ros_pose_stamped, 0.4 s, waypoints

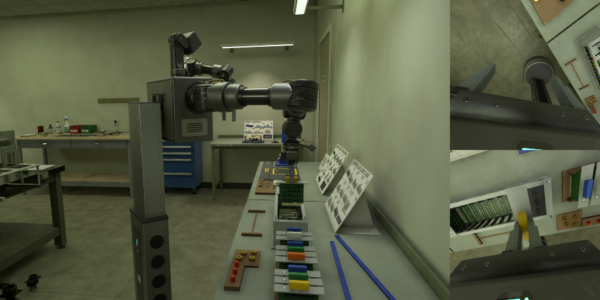R 382 -393 269, 0 0 -100, -62 -78 0, 13. L 521 361 478, 0 0 -100, 0 -100 0, 110. Base. Camera -549 -1491 605, 48 86 -15, 87 -49 -2
right_pose: {position: {x: 0.3822, y: -0.3932, z: 0.2688}, orientation: {x: 0.944, y: -0.331, z: -0.001, w: 0.001}}
right_gripper: {position: 0.0131}
left_pose: {position: {x: 0.5207, y: 0.3610, z: 0.4781}, orientation: {x: -1.000, y: 0.000, z: 0.000, w: 0.001}}
left_gripper: {position: 0.1100}
base: {forward: 0.0000, left: 0.0000, turn_left: 0.000}

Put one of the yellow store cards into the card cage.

right_pose: {position: {x: 0.4783, y: -0.2694, z: 0.2692}, orientation: {x: 0.944, y: -0.331, z: 0.000, w: 0.000}}
right_gripper: {position: 0.0001}
left_pose: {position: {x: 0.5202, y: 0.3612, z: 0.4778}, orientation: {x: -1.000, y: -0.001, z: 0.000, w: 0.000}}
